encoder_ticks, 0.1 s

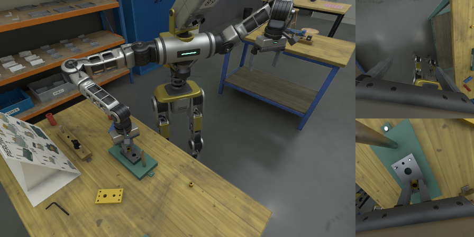R joints 76 83 -95 118 -101 74 -158, 338 -368 65, 0 0 -100, 25 -97 0, 20. L joints -22 133 48 108 133 -94 45, 354 238 390, 0 0 -100, 0 -100 0, 110. Torso joints 480. Base. Camera 958 -354 776, -70 25 -67, 33 95 1
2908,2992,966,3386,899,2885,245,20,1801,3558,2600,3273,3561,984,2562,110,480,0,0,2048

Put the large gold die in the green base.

2899,2984,962,3376,894,2874,239,0,1800,3560,2600,3271,3561,984,2561,110,480,0,0,2048
